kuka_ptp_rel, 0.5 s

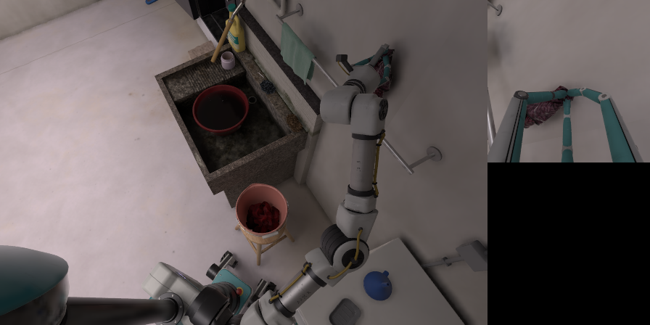R joints 109 20 -55 53 -141 66 -92, 888 -146 1575, 97 -5 -24, 8 -87 49, 3, tips 0 -11 194, 7 -1 198, -5 -2 199. Torso joints 414. Base. Camera 167 -221 2230, 30 31 -90, 57 -82 -9

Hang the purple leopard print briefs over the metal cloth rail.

PTP_REL {A1 -7.02, A2 5.41, A3 -2.74, A4 12.56, A5 -3.49, A6 -0.77, A7 8.58}
GRIP(64.8)
